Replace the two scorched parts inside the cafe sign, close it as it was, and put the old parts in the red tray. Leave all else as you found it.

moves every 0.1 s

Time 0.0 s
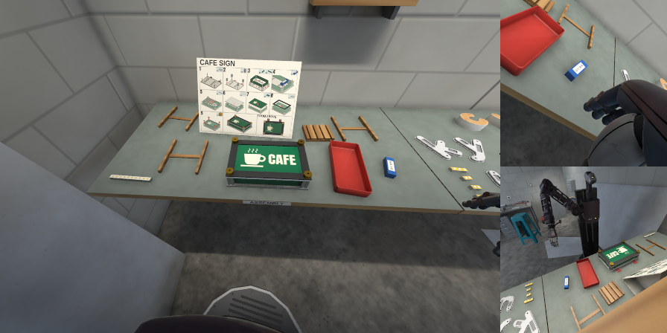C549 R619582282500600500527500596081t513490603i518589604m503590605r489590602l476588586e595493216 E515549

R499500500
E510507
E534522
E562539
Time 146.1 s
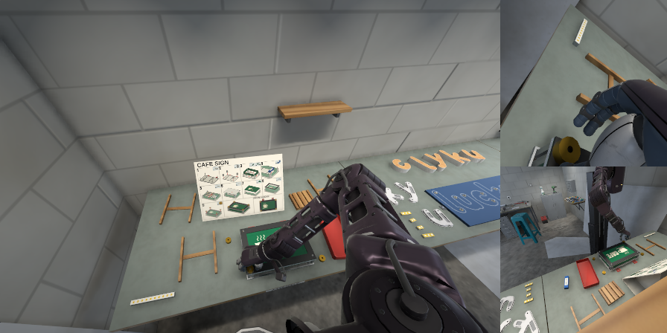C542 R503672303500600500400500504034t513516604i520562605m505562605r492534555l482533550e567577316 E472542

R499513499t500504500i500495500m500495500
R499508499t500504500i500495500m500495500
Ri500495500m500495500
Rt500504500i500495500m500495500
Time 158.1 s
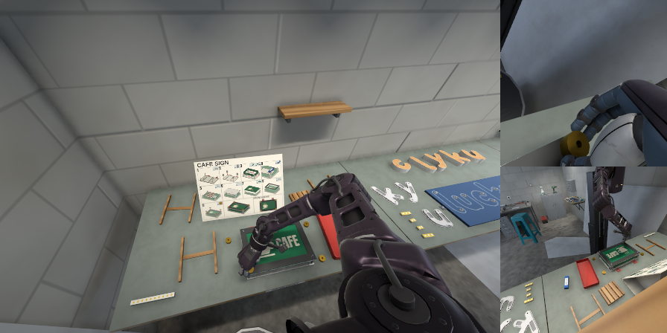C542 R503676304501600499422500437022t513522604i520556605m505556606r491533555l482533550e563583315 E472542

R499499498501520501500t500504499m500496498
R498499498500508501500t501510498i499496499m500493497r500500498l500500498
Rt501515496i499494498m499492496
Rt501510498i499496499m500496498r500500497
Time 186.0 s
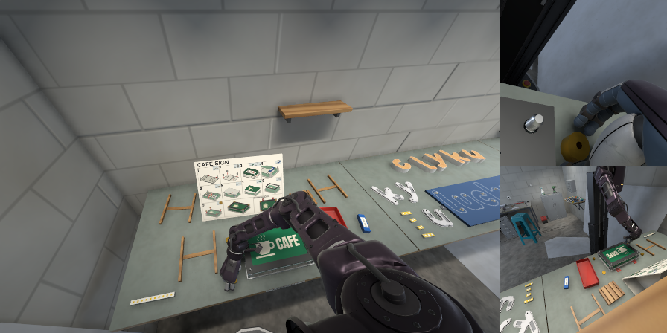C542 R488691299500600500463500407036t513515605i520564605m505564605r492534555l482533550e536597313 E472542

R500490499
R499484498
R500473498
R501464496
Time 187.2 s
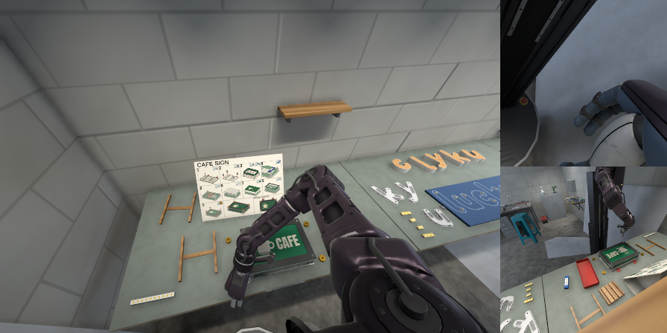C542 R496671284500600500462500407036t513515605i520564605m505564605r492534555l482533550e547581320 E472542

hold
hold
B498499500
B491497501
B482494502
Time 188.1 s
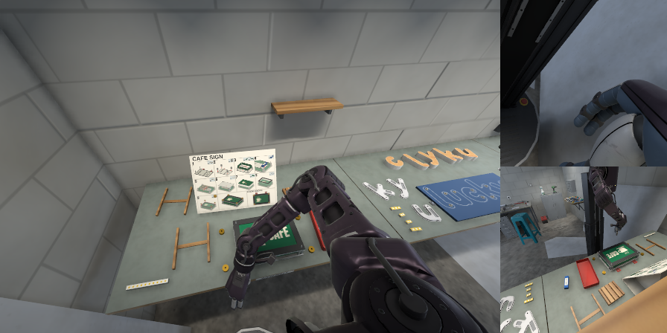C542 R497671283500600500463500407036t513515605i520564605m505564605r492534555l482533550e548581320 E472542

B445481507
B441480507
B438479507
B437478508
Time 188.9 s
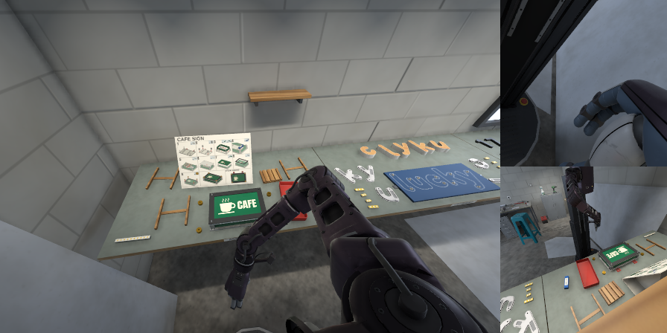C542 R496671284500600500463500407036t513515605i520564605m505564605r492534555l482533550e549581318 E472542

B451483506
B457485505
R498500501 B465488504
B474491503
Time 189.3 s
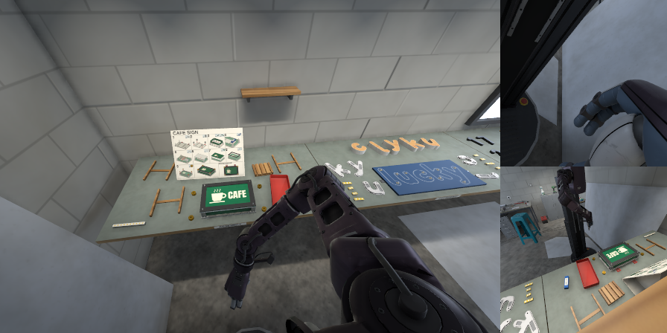C542 R496671284500600500463500407036t513515605i520564605m505564605r492534555l482533550e546581321 E472542

B483494502
B492497501
hold
hold
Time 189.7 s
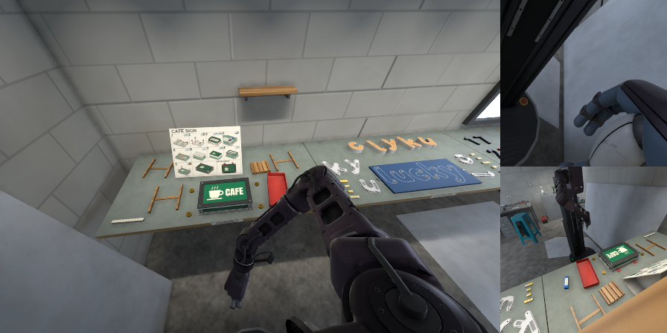C542 R496671284500600500463500407036t513515605i520564605m505564605r492534555l482533550e546581321 E472542

hold
hold
hold
hold
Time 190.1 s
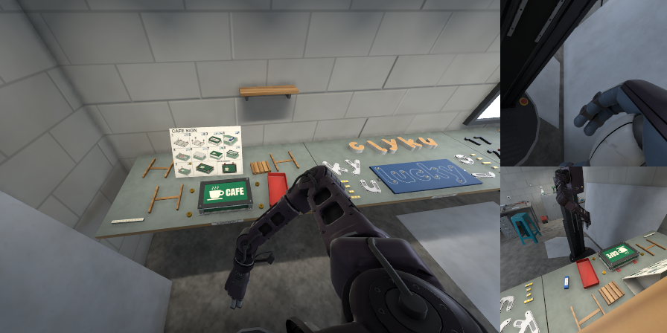C542 R496671284500600500463500407036t513515605i520564605m505564605r492534555l482533550e547581320 E472542

R499502499
R499505499e500505500
R499509499e501509500
R500512499e501513500
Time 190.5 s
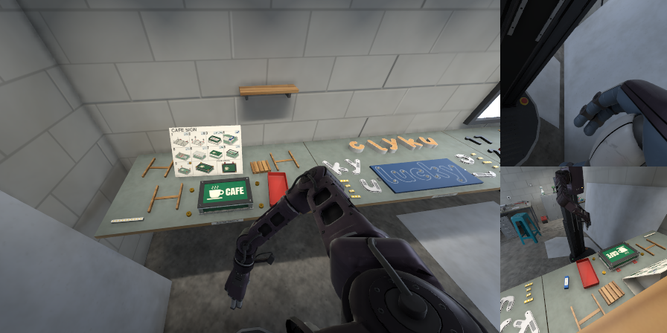C542 R496671284500600500463500407036t513515605i520564605m505564605r492534555l482533550e547581320 E472542

R500515499e501515500
R499518499e500518500
R499521499e500521500
R499523500e500523499
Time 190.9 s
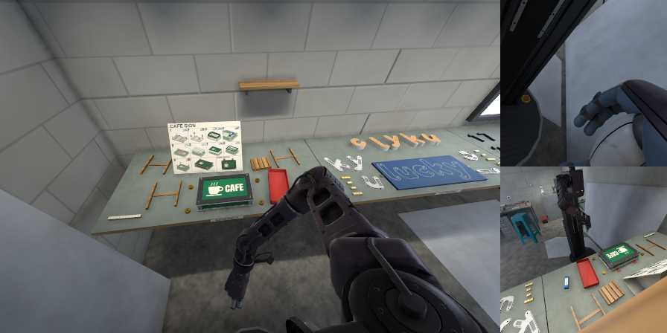C542 R496671284500600500463500407036t513515605i520564605m505564605r492534555l482533550e547582320 E472542

R500524500e500523499
R500522499e500522499
R499520499e501520500
R499520499e500521500
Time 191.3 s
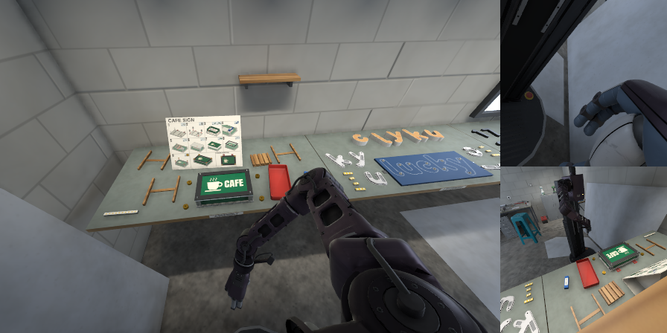C542 R496673284500600500463500407036t513515605i520564605m505564605r492534555l482533550e547584320 E472542

R499521499e500521500
R500521499e501521500
R500521499e501521500
R500519499e501520500
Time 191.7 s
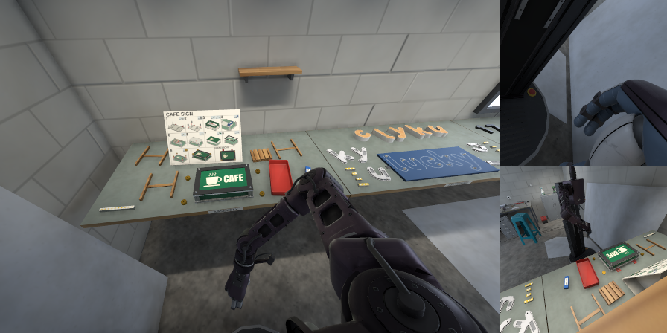C542 R496673284500600500463500407036t513515605i520564605m505564605r492534555l482533550e547583320 E472542

R499518500e501519500
R499519500e500519500
R499519499e500519500
R499519499e500519500
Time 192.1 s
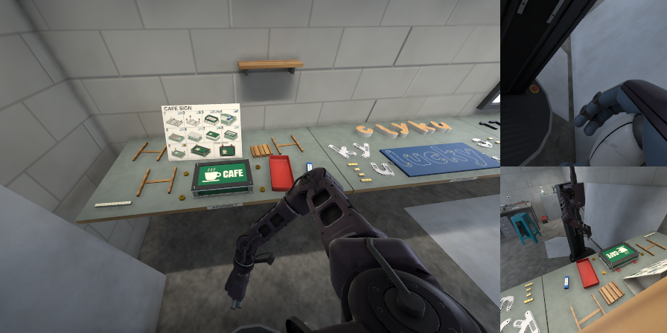C542 R496673284500600500463500407036t513515605i520564605m505564605r492534555l482533550e547584320 E472542

R500519499e501520500
R500520499e501520500
R500520499e501520500
R499520499e500520500
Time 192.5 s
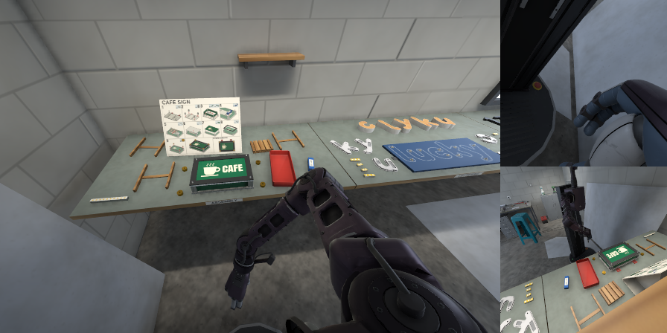C542 R496673284500600500463500407036t513515605i520564605m505564605r492534555l482533550e547583320 E472542

R499520499e500520500
R500520500e501520500
R500520500e501520500
R500520499e501520500
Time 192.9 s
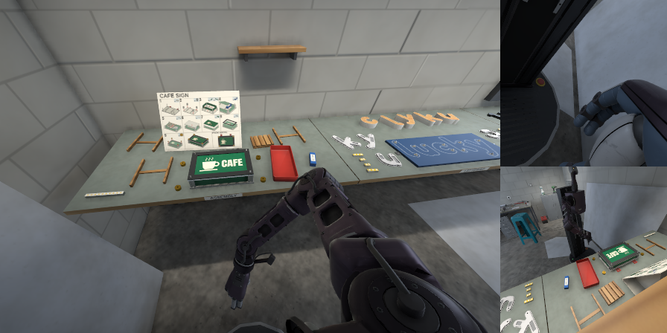C542 R496673284500600500463500407036t513515605i520564605m505564605r492534555l482533550e547583320 E472542

R499519499e500520500
R499519499e500520500
R499519499e500520500
R500519499e501520500
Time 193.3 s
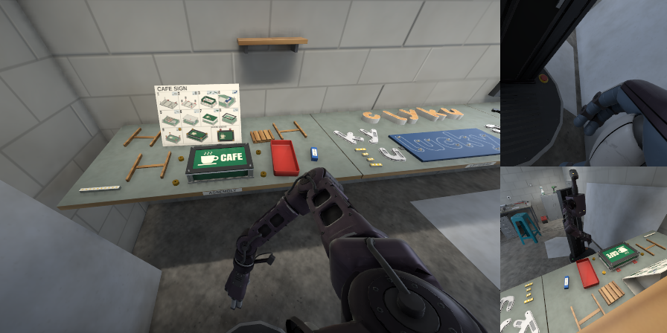C542 R496672284500600500463500407036t513515605i520564605m505564605r492534555l482533550e547582320 E472542

R500521500e501521500
R500522500e500522500
R499522499e500522500
R499521499e500522500
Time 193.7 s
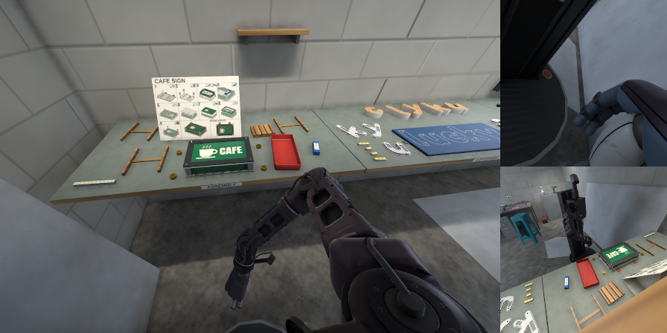C542 R496673284500600500463500407036t513515605i520564605m505564605r492534555l482533550e547582320 E472542

R500521499e501521500
R500520500e501521500
R500521500e500521500
R499521499e500521500
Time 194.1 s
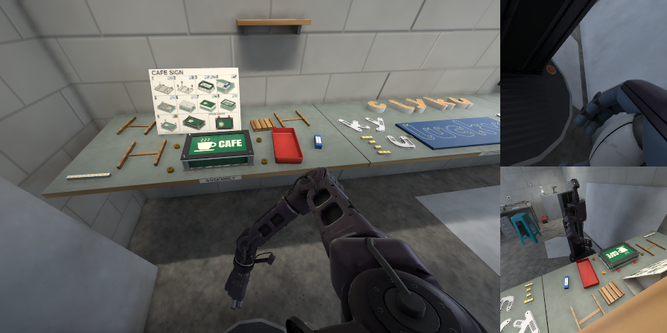C542 R496672284500600500463500407036t513515605i520564605m505564605r492534555l482533550e547583320 E472542

R499521499e500521500
R500521499e501521500
R500521500e501521500
R500521500e500521500
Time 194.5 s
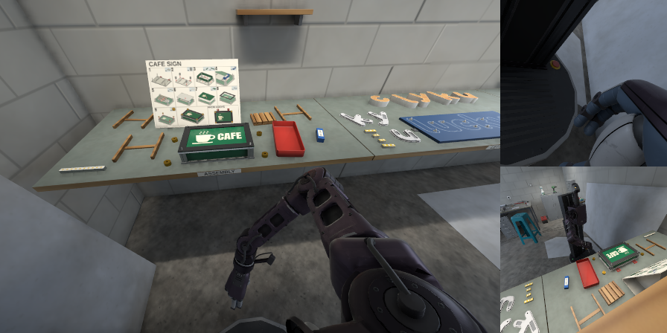C542 R496672284500600500463500407036t513515605i520564605m505564605r492534555l482533550e547582320 E472542

R500520499e500521500
R499518499e501519501
R499514499e502516502
R500511500e501512501
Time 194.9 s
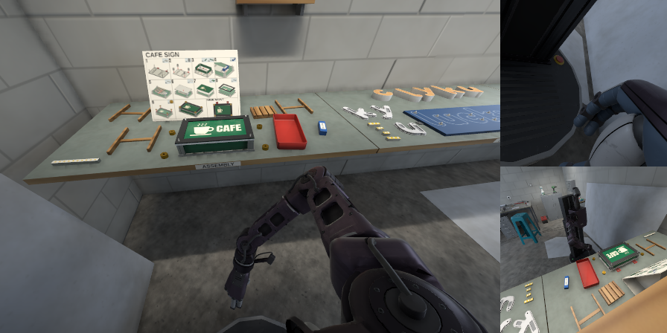C542 R496671284500600500462500407036t513515605i520564605m505564605r492534555l482533550e547581320 E472542

R500507500e501508500
R500504499
R500502499
hold
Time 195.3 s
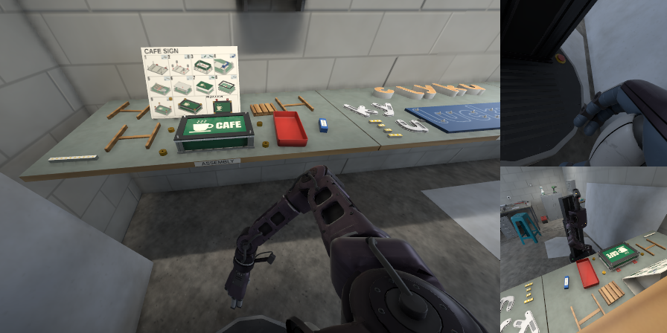C542 R496671284500600500463500407036t513515605i520564605m505564605r492534555l482533550e548581320 E472542

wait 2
Rt500499500i500501500
Rt500494501i500507501m500504501r500499504l500500501
Rt500485501i499516501m500513501r500500520l501498512
Rt500478499i498522499m499521501r498519542l499508532
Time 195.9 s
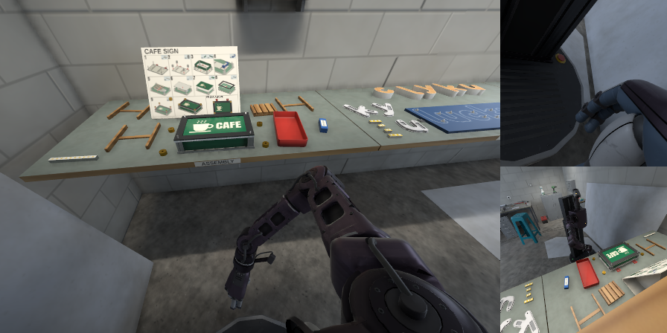C542 R496671284500600500463500407055t513506606i520575607m505571606r492532567l483531557e548581320 E472542

Rt500480498m498521500r497547543l495536539
Ri499510498m498514499r497551526l493554524
Rr500540506
Rr501519498l499524495
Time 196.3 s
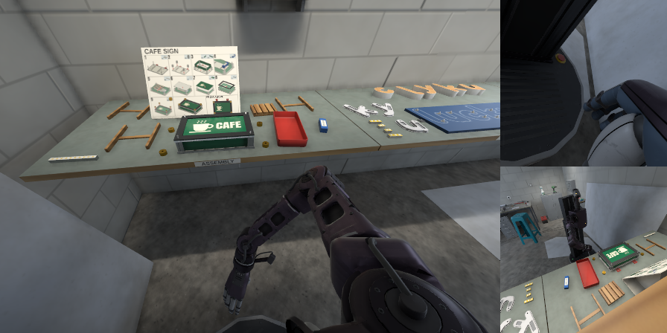C542 R496671284500600500463500407081t512490603i518589604m503589606r489585603l476581589e548581320 E472542

Rl500510496
R499498499
R499496499
R499491501
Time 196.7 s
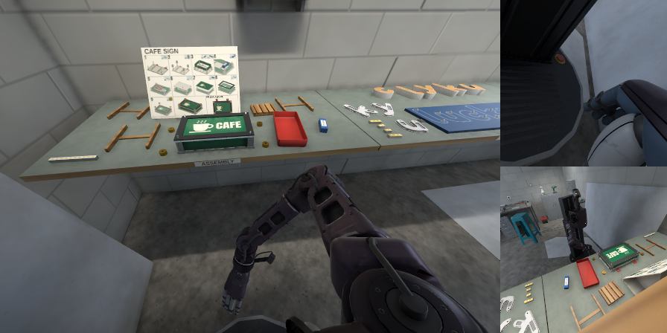C542 R496670284500600500463500407081t512490603i518589604m503589605r490590602l476588586e547581321 E472542

R499486504502499500500
R495479511505496499500t500516501i499488501m500488500r500488500l501491504
R489473522509492498500e494481507
R483468532512489498500t500514500i500488500m500489499r500488500e490477508
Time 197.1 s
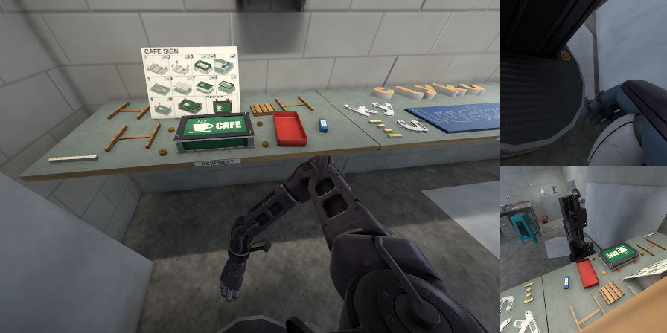C542 R493660291501600509470509405063t513503605i517578606m503579605r490579602l477580589e547574323 E472542

R480466540516487498500t500511500i500490500m500489500r500488500l500493503
R479464544518486499500t500513500i500489500m500488500r500488500l500482502
R479463545518485500500t500514500i500488500m500488500r500488500
R479463544518486501500t500511500i500489500m500488500r500488500
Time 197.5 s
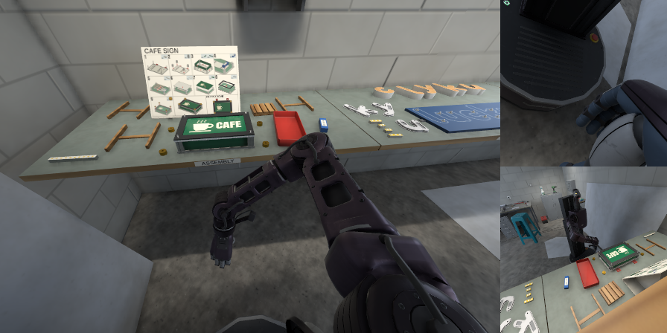C542 R486646308498595530488530405039t513515605i517566606m503567605r490567602l477565592e540561326 E472542

R479463545518486502500t500500499i500499500m500499500r500494500l500498500
R482462543518488502500t500505499i500497499m500498499r500495500l500498500
R487458540518491502500t500499500i500498500m500499500r500497500l500497500
R492453535519495501500t500505499i500494499m500496499e500465498
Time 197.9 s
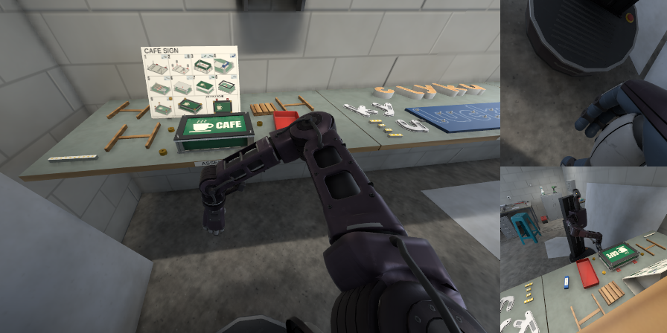C542 R478629327488584553502554416029t513520604i517561605m503563605r490559602l477561592e537549327 E472542

R496449531520498500500t501509498i500493499m500496499e502462496
R499446528521500499500t500502500i500497500m500495500e503463494
R500446528520501499500t500501500m500500501e503465492
R500446528520501500500t499496502m500498501e504467491
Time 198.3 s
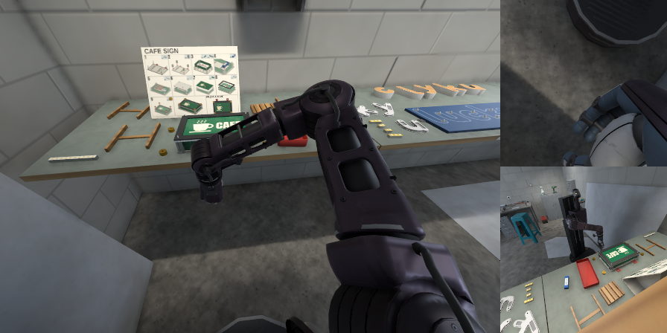C542 R477604343488563577504578437021t513524603i517556605m503558605r490558602l477559592e538533324 E472542

R500446528520501500500t500501500i500499500m501500500e504469490
R500447528520501499500t500498501i500501500e503470489
R500450528520500499500i500501500m500499500e502473489
R499460528517500500500i500501500
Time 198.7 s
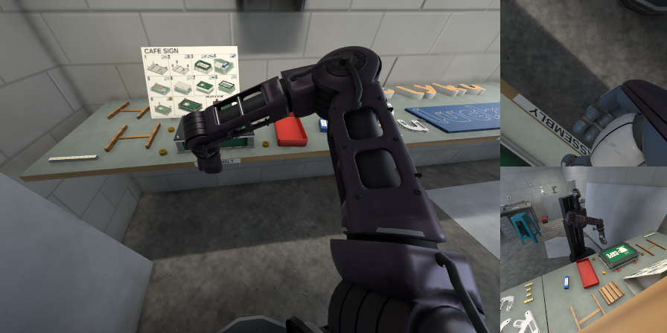C542 R477581356488538592504592462023t513522604i517557605m504557605r490558602l477559592e540521320 E472542

R498476526511500500500
R498490522506500500500
R498499515503500500500
R499502507
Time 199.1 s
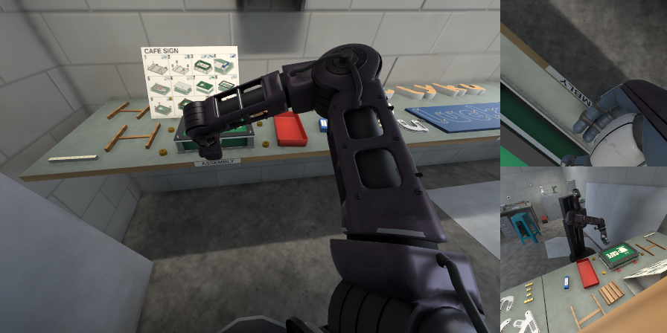C542 R477577364488531594503595469023t513522605i517557605m503557605r490558602l477559592e539520319 E472542

R499501502
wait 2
R500500498
hold
R499501503
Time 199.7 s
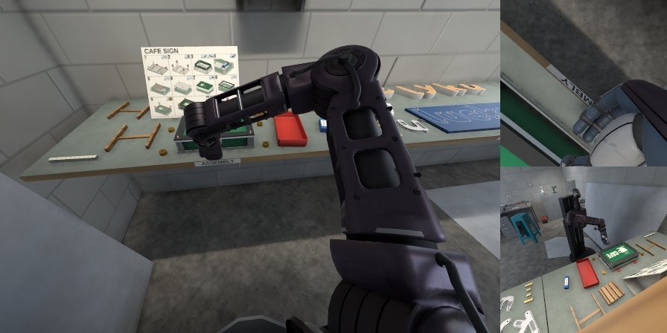C542 R477578365488531594503595469023t513522605i517557605m503557605r490558602l477559592e539520320 E472542

R498502509
R497503516
R497503520
R497502520
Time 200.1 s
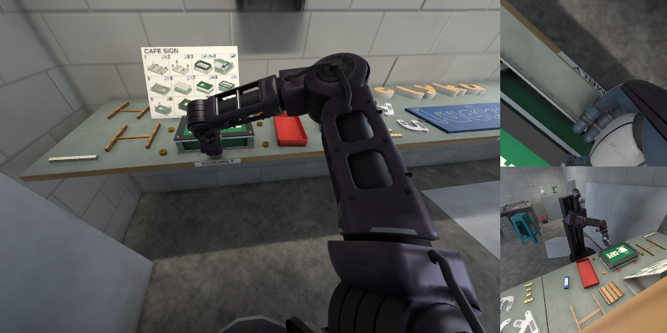C542 R476579371488531594503595469023t513522605i517557605m503557605r490558602l477559592e538523321 E472542

R497501515
R498497509
R499495504
R500492501
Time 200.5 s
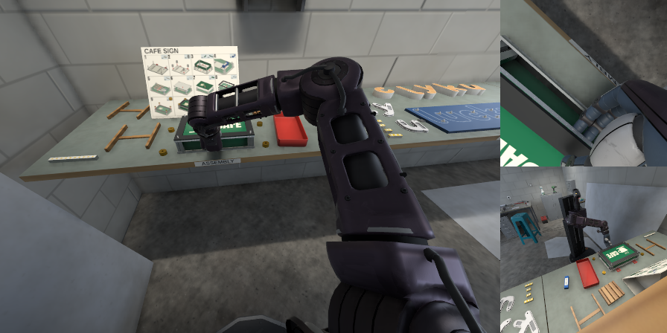C542 R475578376488531594504595469023t513522605i517558605m503558605r490558602l477559592e536524321 E472542

R500489500i500499500
R499487502r500499500
R499488505501500500500m500498500
R498491508505500500500i500497500
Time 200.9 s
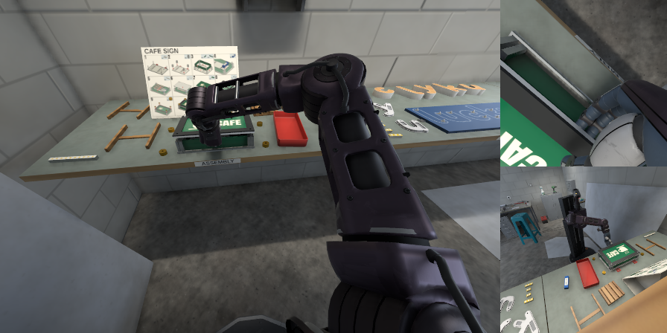C542 R475574378488530595504595470024t513522605i518558605m503558606r490559603l477559592e536523321 E472542

R498494510509500501500r500498499
R499496509513500501500m500497499r500498499
R499498505516500500500r500498499
R499498501518499498500e500507503
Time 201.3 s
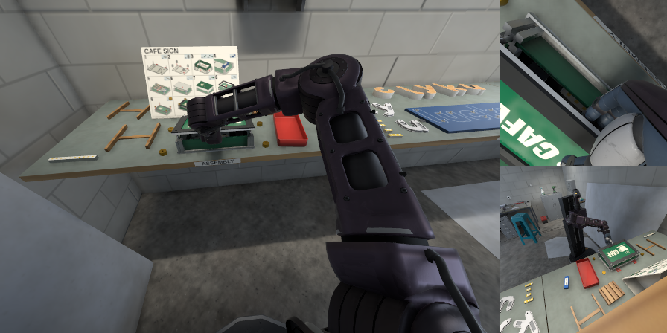C542 R475573381488514598503599486023t513522605i518557606m503557605r490557602l477559592e535523321 E472542

R499498498519499497500i500498499
R500499498518499498500r500500501
R500499498516499498500i500497499
R500499498511499498500
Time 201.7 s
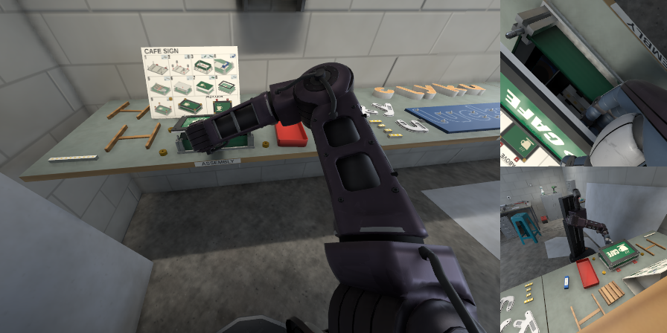C542 R475572381487489599507599512023t513522605i518557605m503556605r490557602l477559592e535526322 E472542

hold
Rm501499500
hold
Rt500505500i501500500m501500500r500494500l500495500
Ri500501500m499500500
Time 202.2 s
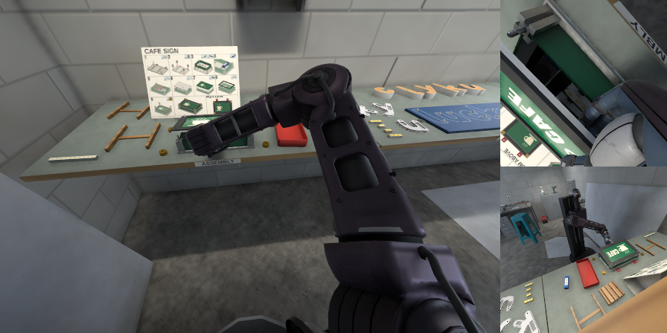C542 R475572381486486598507598516021t513524605i518557605m504556605r490554603l477557592e534527322 E472542

Rt500505500m499500500r500494500l500495500
Rt500505500r500499499l500495500
Rt500505500l500495500
Rt500505500l500495500
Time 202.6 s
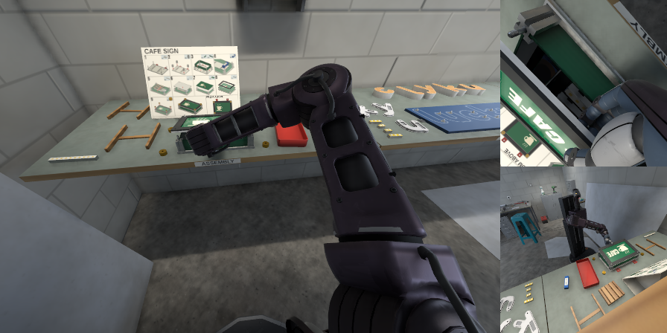C542 R475572381486486598508598516015t513529605i518558605m503556605r489554602l477551592e534527322 E472542

Rt500505500l500495500
Rt500505500r500499500l500495500
Rt500505500l500495500
Rt500503499i500498500m500499500l501506500
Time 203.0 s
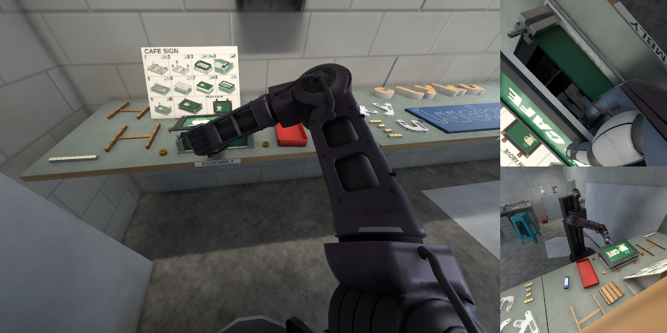C542 R475572381486486598508598516011t513534605i518558605m503556605r489553603l476547592e534527322 E472542

Rt501510495i500494499m500497499r500498499
Rt502519490i500490497m501494498r500496499
Rt503522488i499486496m501492497r501495498
Rt502520489
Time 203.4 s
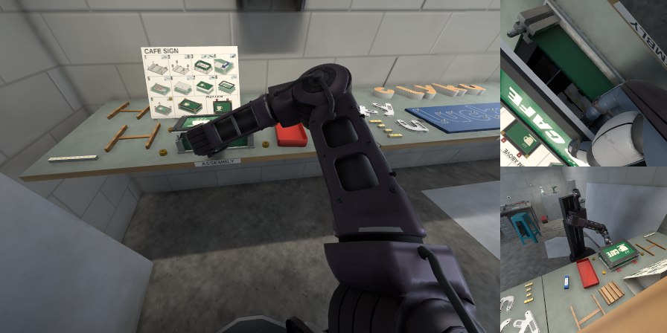C542 R475572381486486598508599515006t513537603i517556605m504556605r490553602l477553592e534527322 E472542

Rt502520490m500492497l500499500
Rr500496499
hold
Ri500488496
hold
hold
hold
Rt502520490
hold
hold
hold
hold
Rr501495498
hold
Rt502519490
Rr500496499
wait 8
Rt501519491
hold
hold
hold
hold
hold
hold
hold
Rm501492497
hold
hold
Rm500492497
Rt501518491
hold
Rr501495498
hold
hold
R500495498504500501500r500496499
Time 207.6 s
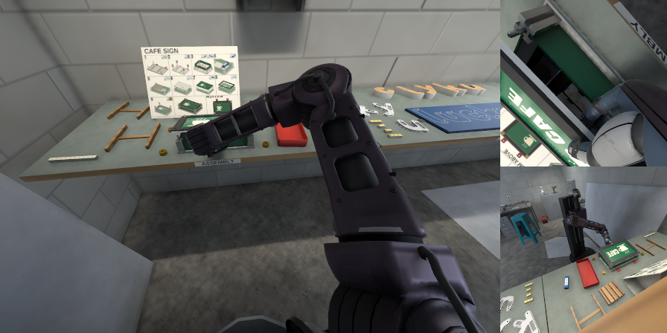C542 R475572381486486598508599515006t513537603i517556605m503555605r490552602l477552592e534527322 E472542

R500491498507500501500
R500487498509499501500
R500484497509499501500t501519491
R500485497508499501500
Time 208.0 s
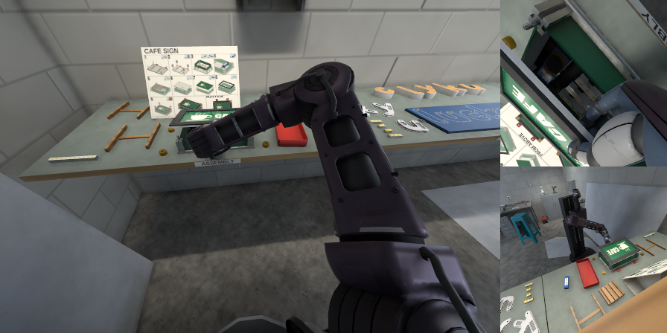C542 R475567380485476596506597525007t513536603i517556605m503556605r489552602l477552592e535526322 E472542

R499488497506500501500e499495498
R499492498
hold
hold
